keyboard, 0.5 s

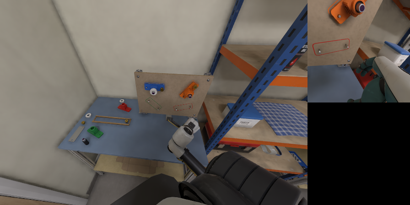R 216 567 395, 8 91 40, 73 -33 60, 62, tips 15 8 124, 24 85 125, 6 85 125, -10 40 66, -21 39 59. Base. Head -30 42. Camera 1544, 0 67 74, 100 0 0

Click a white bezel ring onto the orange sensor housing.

> a1 f52 w2 k18 e3 j5 x1
